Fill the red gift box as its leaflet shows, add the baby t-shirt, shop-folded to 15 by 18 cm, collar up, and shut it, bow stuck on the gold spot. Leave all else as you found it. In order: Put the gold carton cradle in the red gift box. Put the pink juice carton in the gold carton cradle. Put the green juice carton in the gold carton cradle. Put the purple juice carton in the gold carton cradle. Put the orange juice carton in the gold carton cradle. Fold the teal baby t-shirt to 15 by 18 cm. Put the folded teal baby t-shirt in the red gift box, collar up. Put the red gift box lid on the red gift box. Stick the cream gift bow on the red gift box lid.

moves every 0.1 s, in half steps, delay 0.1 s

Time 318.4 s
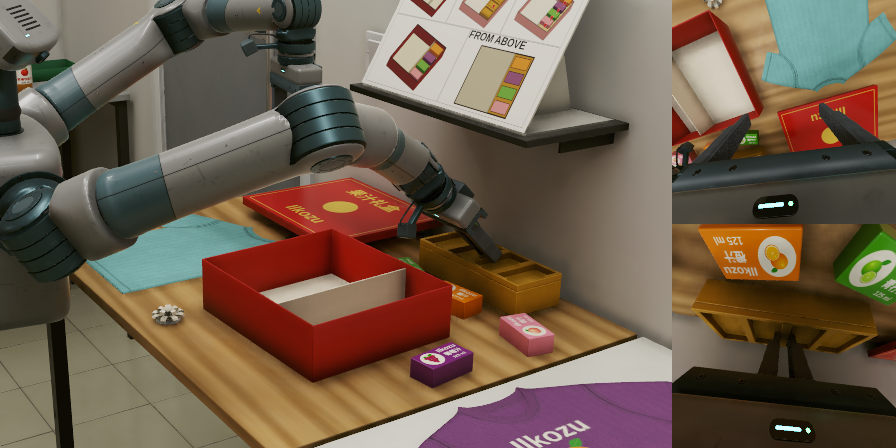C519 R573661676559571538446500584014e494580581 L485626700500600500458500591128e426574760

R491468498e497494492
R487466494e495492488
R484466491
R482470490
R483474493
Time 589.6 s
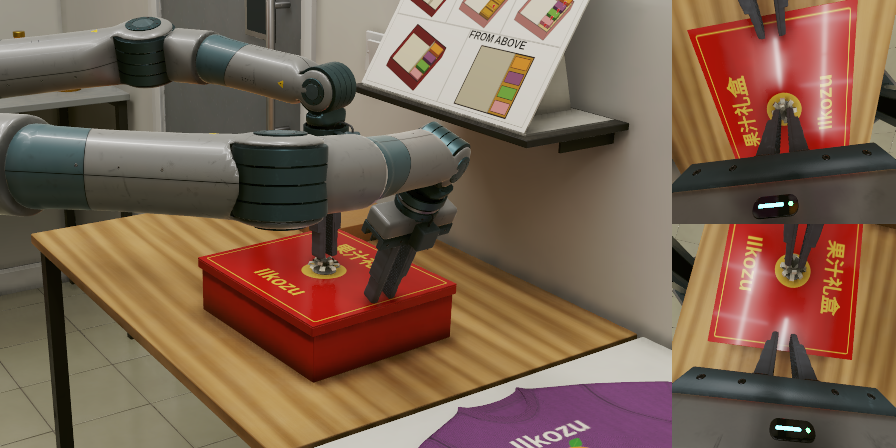C519 R518652607476591534581500559021e484579517 L498646635500600500419500441012e424574677

L496496499500500500519
L496492499
L497488500500500500537
L496488502
L496492502500500500507
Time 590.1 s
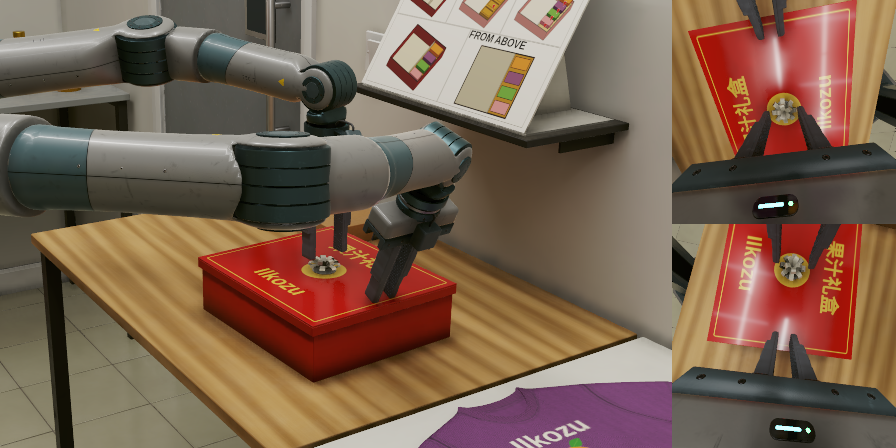C519 R519651607475591534581500558021e484578517 L498645635500600500419500442050e423573677

L496498502
L496502502
L496506502
L496512499
L497520500
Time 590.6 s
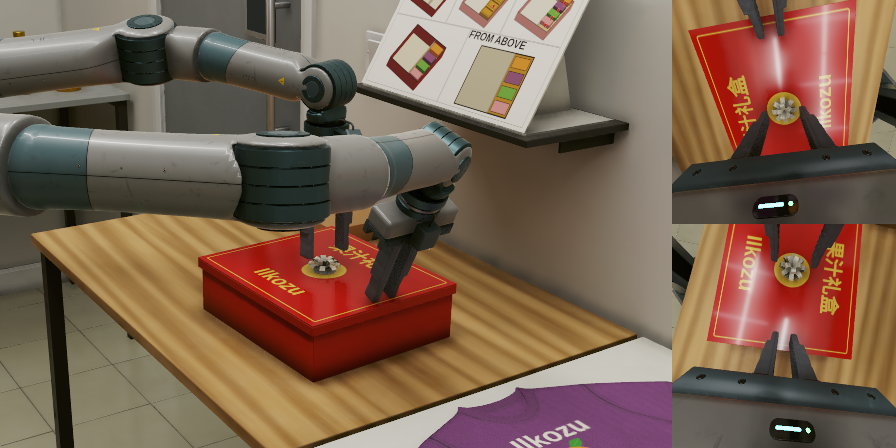C519 R519651607475591534581500558021e484578516 L498646635500600500419500442057e424573677

L496526499
L497528500
L497524500
L496514502
hold
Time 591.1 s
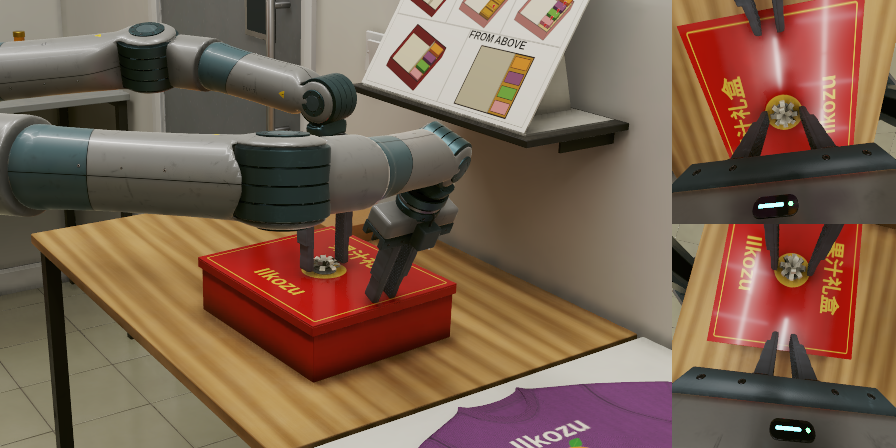C519 R519651607475591534581500558021e484578516 L498651635500600500419500442057e424576677

L496500502
hold
hold
L497498500500500500497
L497498500500500500496
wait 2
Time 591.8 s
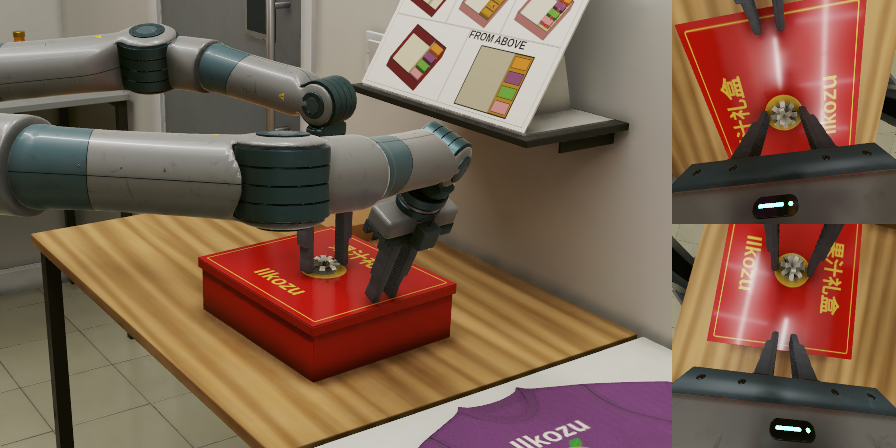C519 R519651607475591534581500558021e484578516 L498651635500600500419500442057e424576677

hold
L496498502500500500497
hold
L497498500498500499497
L497498500
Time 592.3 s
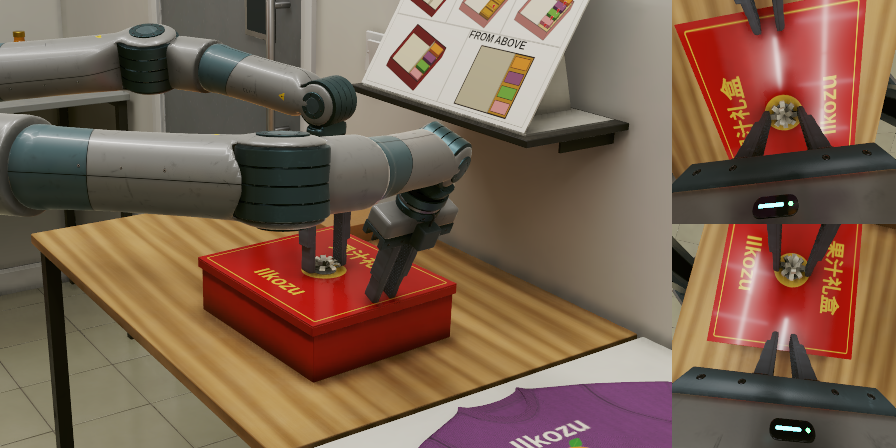C519 R519651607475591534581500558021e484578516 L498651635500600500419500442050e424576677

hold
hold
L497498500500500500497
L497498500500500500509
L497498500500500500497
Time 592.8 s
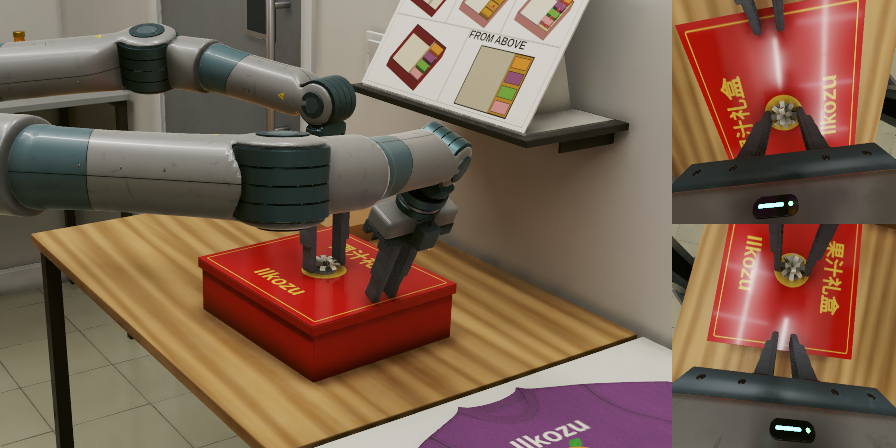C519 R519651607475591534581500558021e484578516 L498651635500600500419500442046e424576677

L496498502500500500496
L496498502500500500509
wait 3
L497498500501500498497
L497498500501500498509
L497498500500500500490
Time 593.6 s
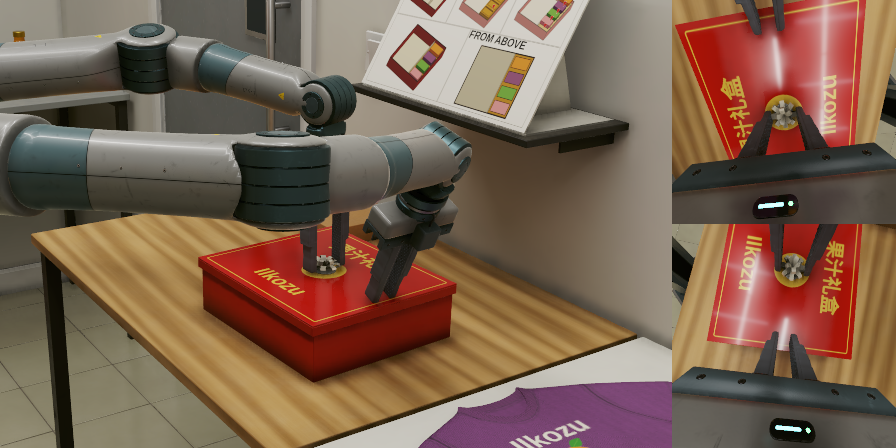C519 R519651607475591534581500558021e484578516 L498651635500600500419500442044e424576677

hold
hold
L494498500500500500505
hold
hold
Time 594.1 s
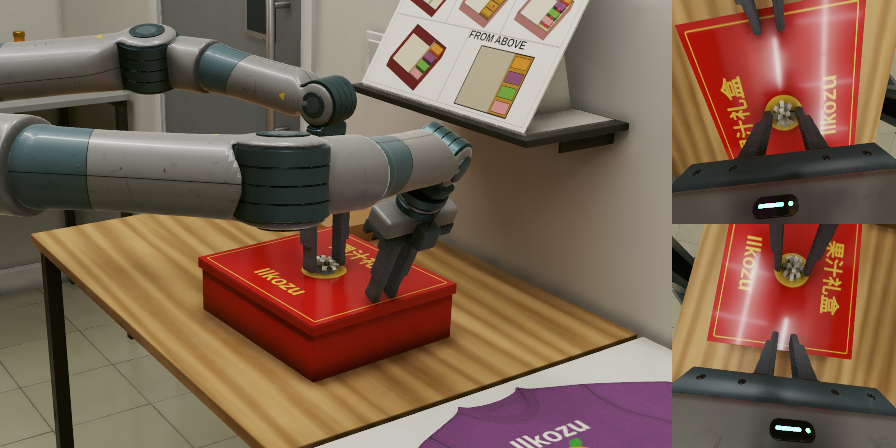C519 R519651607475591534581500558021e484578516 L498651635500600500419500442045e424576677

hold
R497498500
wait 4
L497498500500500500497
L497498500500500500496
L497496500500500500490
hold
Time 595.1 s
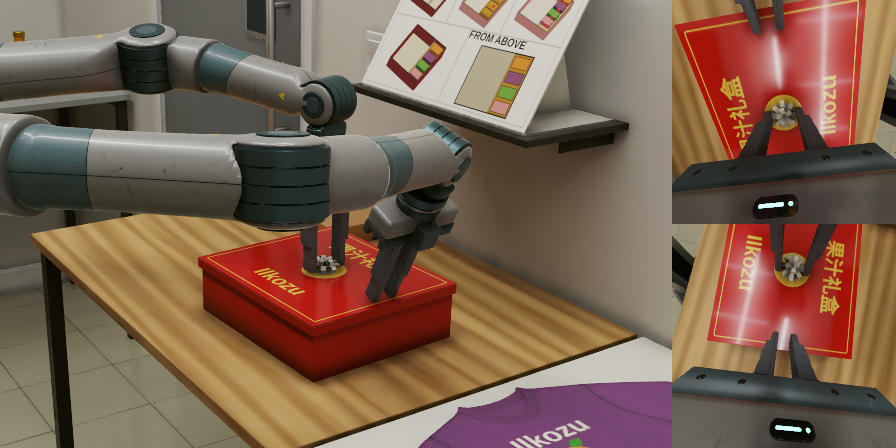C519 R519651607475591534581500558021e484578516 L498651635500600500419500441042e424576677

L496494502500500500504
L494492500
L496492502
L496492502
hold
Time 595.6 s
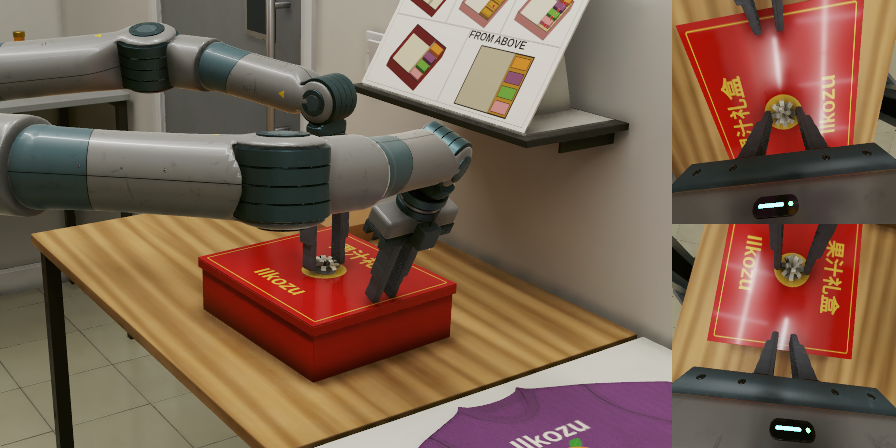C519 R519651607475591534581500558021e484578516 L498650635499600500419499442045e424576677

L497494500
hold
L496496499500500500497
L496498502500500500509
L496498502500500500490
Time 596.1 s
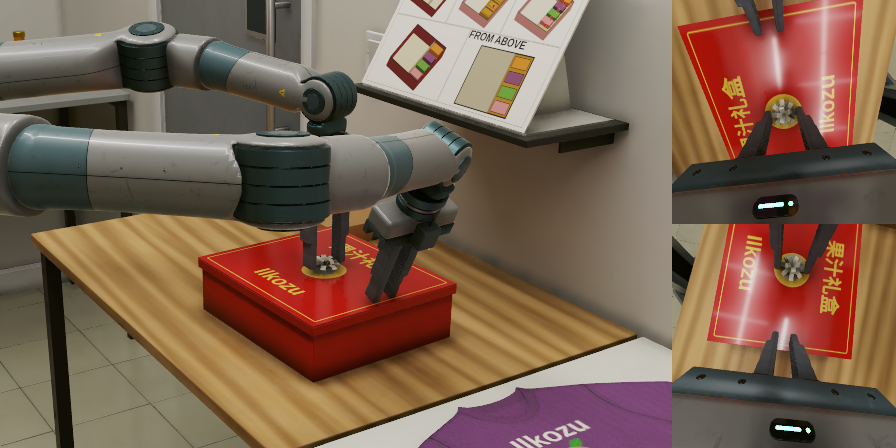C519 R519651607475591534581500558021e484578516 L498650635499600500419499441044e424576677

hold
hold
L497498500498500499503
hold
hold
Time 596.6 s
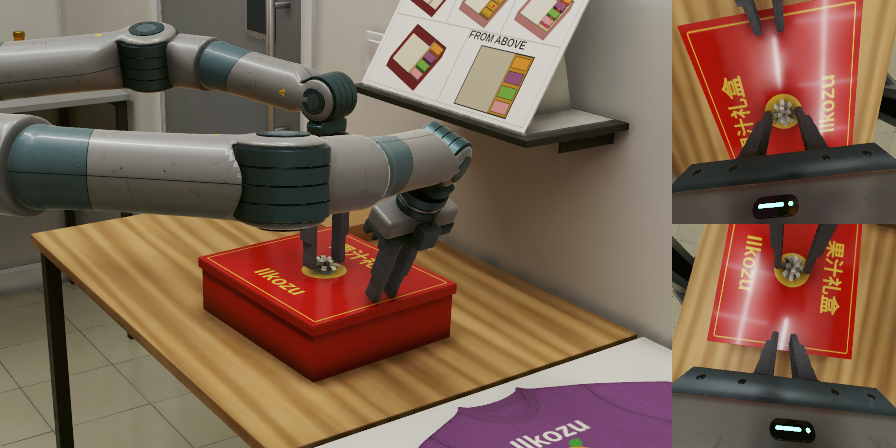C519 R519651607475591534581500558021e484578516 L498650635500600500419499441044e424576677

hold
L496498499501500498507
L496498499501500498517
R496496502 L496494499
R496494502500500500505 L497490500500500500507
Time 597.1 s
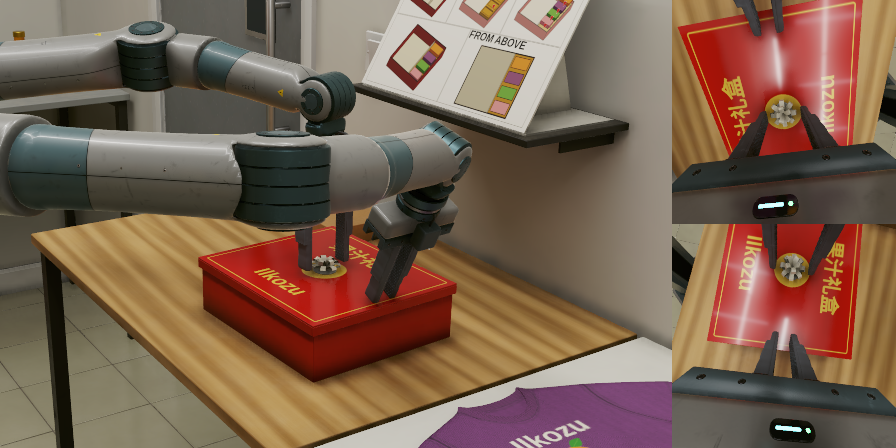C519 R519651607475591534581500558021e484578516 L498650635500600500419500442061e424575678

R497484500 L496480502
R498470499500500500513 L496470502500500500506
R502452494 L496454502
R505440488500500500514 L494442500500500500507
R502436480498500499500 L483438504
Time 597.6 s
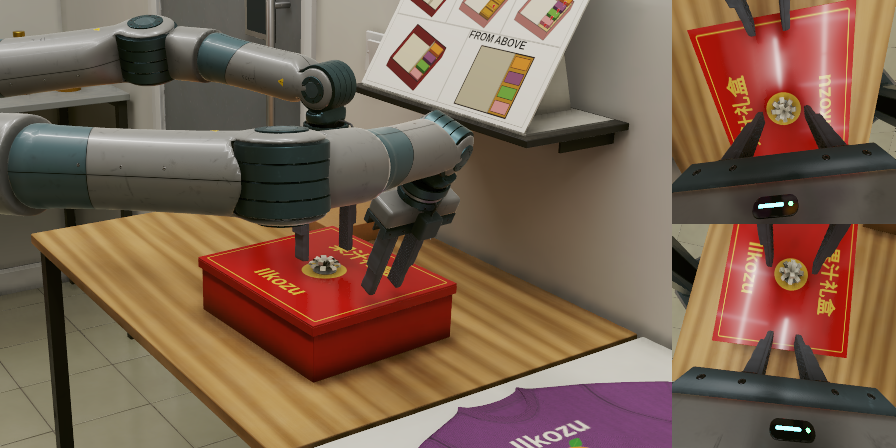C519 R519646606475591534581500558052e483577516 L498644635500600500419500442081e423573677

R497438473497500497514 L468440509500500500507
R486442464495500496500 L439446521
R479446457494500495514 L414448531500500500508
R470450452494500495500 L389452538
R467454450491500495512 L379456540500500500506
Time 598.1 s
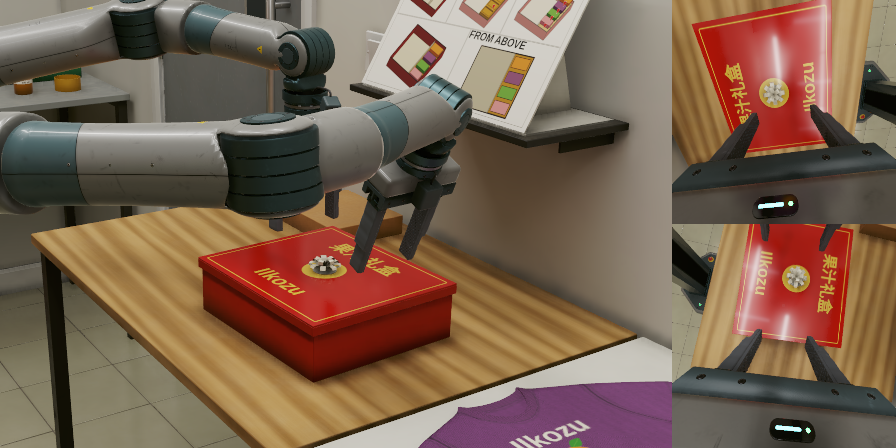C519 R518634599478592532581499558081e481573511 L488633638500600500419501441096e419564687

R468462448491500495500e478484462 L380466543
R470468450491500495508e479484466 L385474543500500503506
R473474452493500496500 L392480544
R474476453493500496508 L396484542500500503505
R474478453493500496500 L398486543
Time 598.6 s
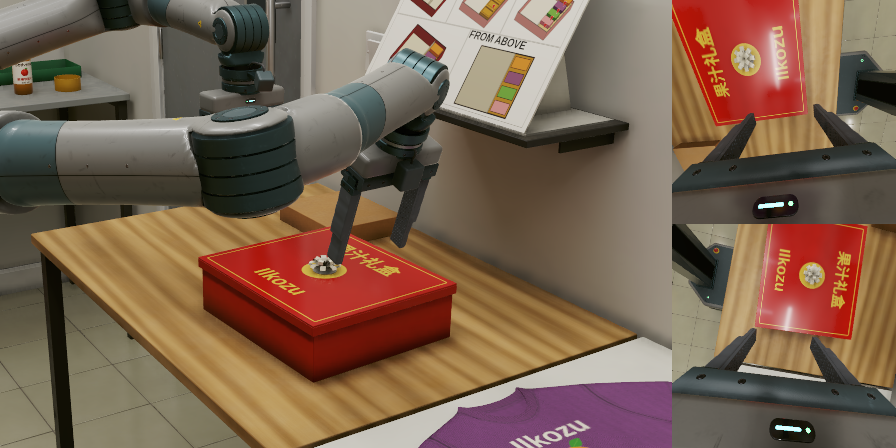C519 R511627587482595526581500558109e475569500 L462626648501600501419501442113e405554712

R473478455493500496507 L397488545499500502506
R474480456494500495500 L398488546
R474482456495500496508 L397490548499500502506e436486566
R474486456495498496500 L397492548
R476490458494500498504 L400494548500500503503
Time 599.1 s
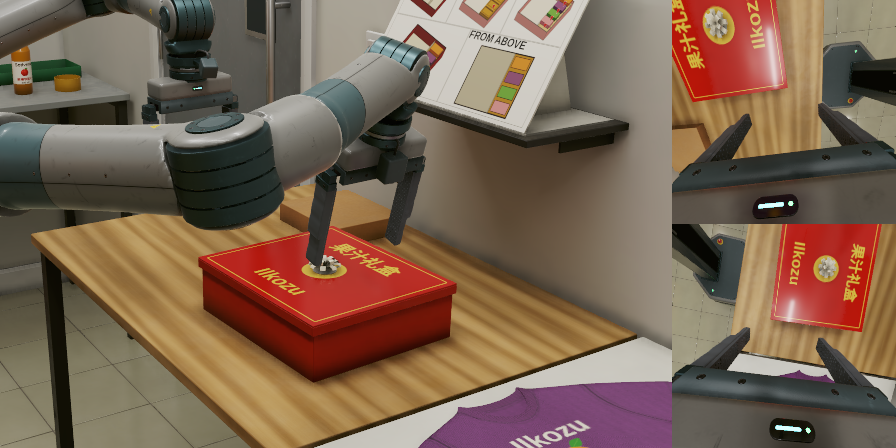C519 R507623579485596523581499558124e471570494 L442624657501600500419501442125e394552725

R479492463494500498500 L414496544
R484494473 L433496534
R488498484 L457498521
hold
hold
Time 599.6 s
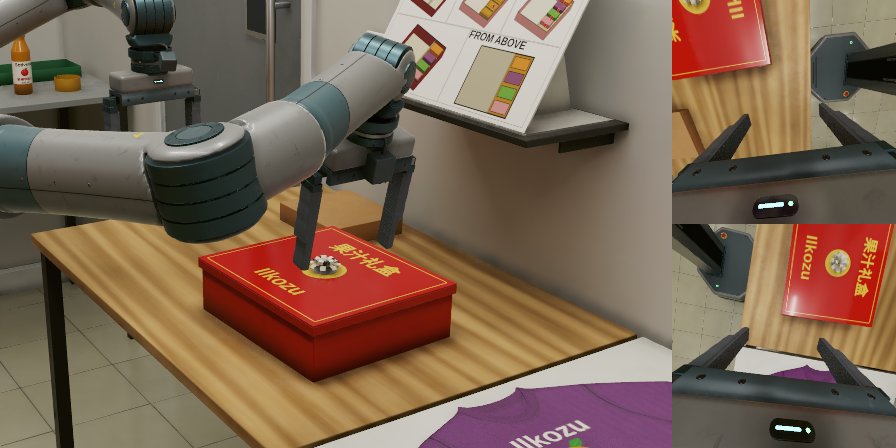C519 R504622572486597520581500558128e467571488 L427623664500600500419500442128e382551736

R497498500498500499500
hold
hold
hold
hold
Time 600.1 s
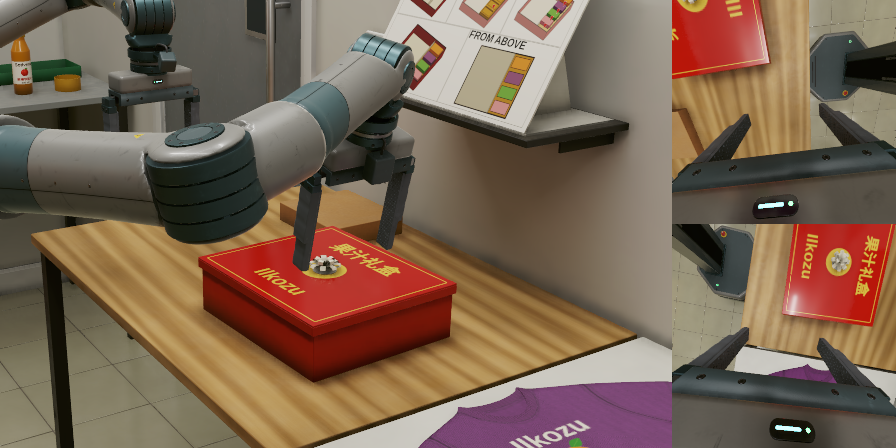C519 R504622572486597520581500558128e467571488 L427623664500600500419500442128e382551735

hold
hold
hold
hold
hold
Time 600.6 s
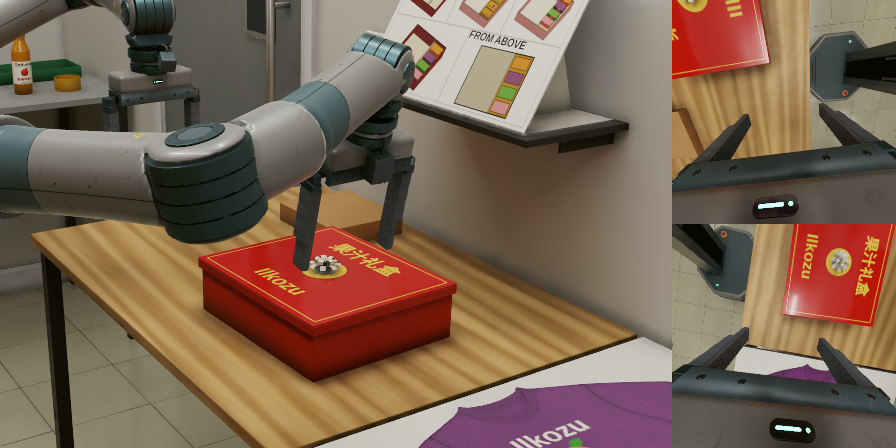C519 R504622572486597520581500558128e467571488 L427623664500600500419500442128e382551735

hold
hold
hold
hold
hold
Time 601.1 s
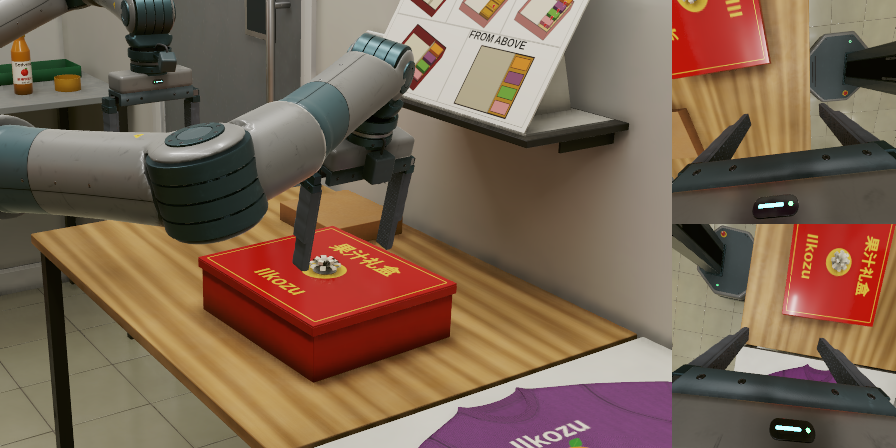C519 R504622572486597520581500558128e467571488 L427623664500600500419500442128e382551735

done
